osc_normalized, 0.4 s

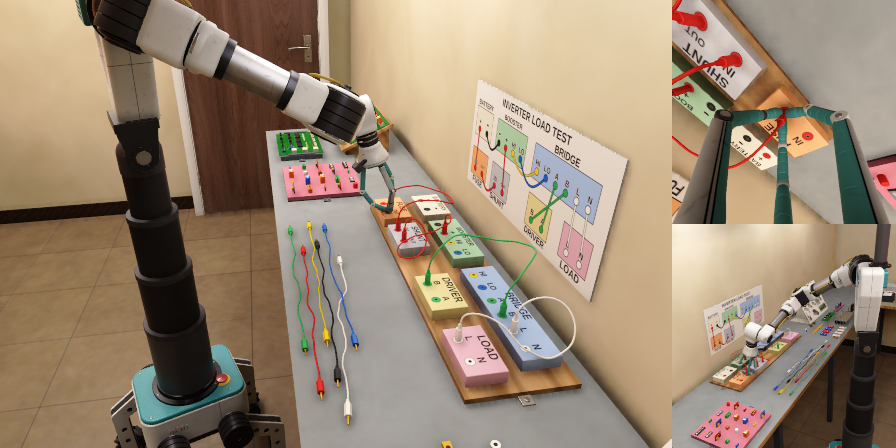R 617 -100 53, 24 -14 -96, 3 99 -14, 5, tips 0 -9 197, 7 4 195, -10 3 197. Base. Camera -107 -1194 703, 40 79 -47, 89 -46 -2

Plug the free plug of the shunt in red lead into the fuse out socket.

[0.006, 0.002, 0.077, 0.000, 0.000, 0.000, 0.92, 0.006, -0.187, 0.081, 0.196, 0.111, 0.112, -0.229, 0.113, 0.127, -0.002, 0.000, 0.000]
